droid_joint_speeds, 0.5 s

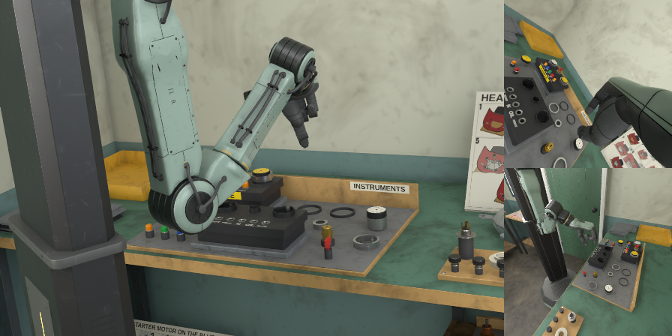R joints -7 -3 136 33 -90 -44, 474 183 285, 28 13 -95, 45 86 25, 17, tips 19 31 148, 20 81 150, 8 53 89, -14 48 80. Torso joints 815. Base. Camera -476 -1279 747, 47 83 -29, 85 -51 -9

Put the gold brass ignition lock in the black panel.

[0.10, 0.07, -0.42, 0.25, -0.06, -0.78, 0.85, 0.000, 0.000, 0.000, 0.000, 0.000, 0.000, 0.000, 0.000, 0.000, 0.000, 0.000, 0.000, 0.000, 0.000, 0.000, 0.000]
